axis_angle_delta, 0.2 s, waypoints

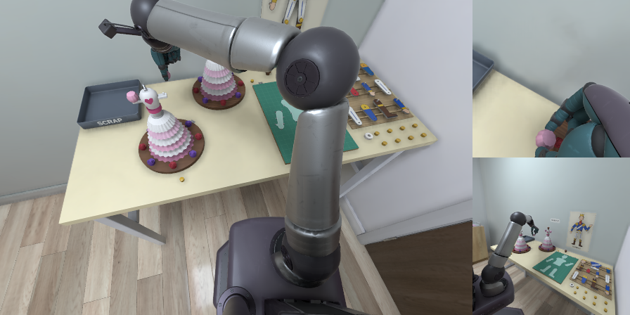R 553 399 153, -2 10 -99, 98 20 1, 10, tips 15 29 124, 15 63 125, 7 44 63, -10 41 57, -21 41 51. Base. Camera 10 157 546, 52 2 -86, 3 -100 0

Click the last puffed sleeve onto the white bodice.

position: -4.9 -2.1 4.1; rotation: -0.64 0.76 0.12 0.4; gripper: 0.0; thumb: 0.0 0.9 -0.2; index: 0.1 -0.9 -0.2; middle: 0.0 0.1 0.0; ring: -0.1 0.1 -0.1; little: 0.0 0.0 0.0
base: 0.0 0.0 0.0
